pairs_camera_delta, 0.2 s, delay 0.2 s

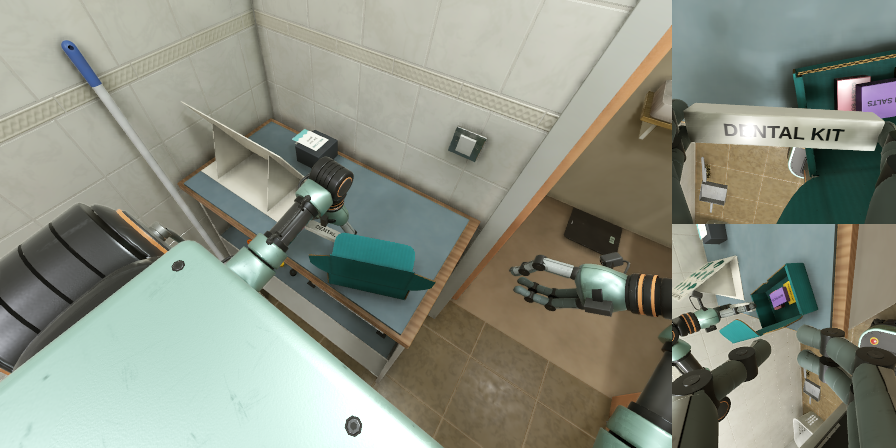R 354 105 569, -59 1 80, 52 77 37, 21, tips 0 -19 146, 12 18 147, -12 19 147. L -14 26 821, -2 51 86, 89 41 -22, 126, tips 0 83 141, 12 -82 141, -12 -82 141. Base. Head 38 54. Camera 805, 0 -59 -81

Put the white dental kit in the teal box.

R: position x=+0 y=+0 z=+0 rotation rx=+0.0 ry=-0.1 rz=+0.0 grip=+1 thumb thumb_x=+0 thumb_y=+0 thumb_z=+0 index index_x=+0 index_y=+0 index_z=+0 middle middle_x=+0 middle_y=+0 middle_z=+0 | L: position x=+86 y=+38 z=-8 rotation rx=-9.1 ry=-6.6 rz=-7.4 thumb thumb_x=+0 thumb_y=-7 thumb_z=+3 index index_x=+0 index_y=+6 index_z=+3 middle middle_x=+0 middle_y=+6 middle_z=+3 | base forward=+0 left=+0 turn_left=+0.0
